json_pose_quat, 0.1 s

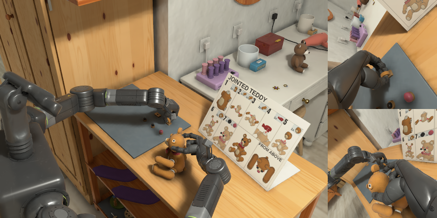R 548 25 147, -52 81 -28, 84 54 -1, 37, tips 19 12 124, 19 84 126, 6 45 63, -10 43 56, -22 41 51. L 659 289 35, -5 28 -96, -98 -17 1, 9, tips 15 -34 125, 24 -58 126, 7 -58 126, -10 -40 66, -22 -39 59. Base. Camera 27 -764 1028, 40 69 -61, 86 -51 -1
{"right": {"position": [0.548, 0.025, 0.147], "rotation": [0.529, -0.385, -0.699, -0.287], "gripper": 0.037, "thumb": [0.019, 0.012, 0.124], "index": [0.019, 0.084, 0.126], "middle": [0.006, 0.045, 0.063], "ring": [-0.010, 0.043, 0.056], "little": [-0.022, 0.041, 0.051]}, "left": {"position": [0.659, 0.289, 0.035], "rotation": [0.090, -0.758, 0.637, 0.112], "gripper": 0.009, "thumb": [0.015, -0.034, 0.125], "index": [0.024, -0.058, 0.126], "middle": [0.007, -0.058, 0.126], "ring": [-0.010, -0.040, 0.066], "little": [-0.022, -0.039, 0.059]}, "base": [0.000, 0.000, 0.000]}

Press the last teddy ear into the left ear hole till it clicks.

{"right": {"rotation": [0.529, -0.385, -0.699, -0.288], "gripper": 0.022, "thumb": [0.024, 0.059, 0.108], "index": [0.020, 0.037, 0.111], "middle": [0.006, 0.044, 0.063], "ring": [-0.011, 0.043, 0.056], "little": [-0.021, 0.041, 0.051]}, "left": {"position": [0.659, 0.289, 0.034], "gripper": 0.000, "thumb": [0.019, -0.069, 0.107], "index": [0.021, -0.041, 0.118], "middle": [0.005, -0.040, 0.116], "ring": [-0.010, -0.040, 0.063], "little": [-0.021, -0.039, 0.056]}}
